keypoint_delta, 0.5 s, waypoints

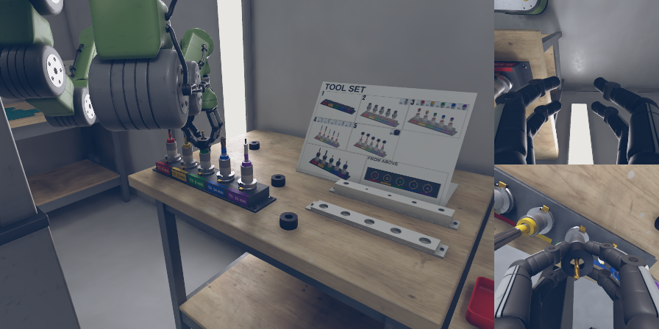R -136 286 895, 0 100 -1, 98 0 -20, 16, tips 19 -15 146, 18 17 146, -18 18 147, -18 -17 146. L -439 265 1089, 9 99 10, -75 0 67, 42, tips 18 29 146, 18 -29 146, -18 -29 147, -18 29 147. Base. Camera 425, -1 38 93, 100 4 0

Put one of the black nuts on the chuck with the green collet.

R501521499514500499484500505t499516493i502476489m502474488r502523490 L500500500496500503503500497t500500500i500500500m500500500r500500500 B500500500
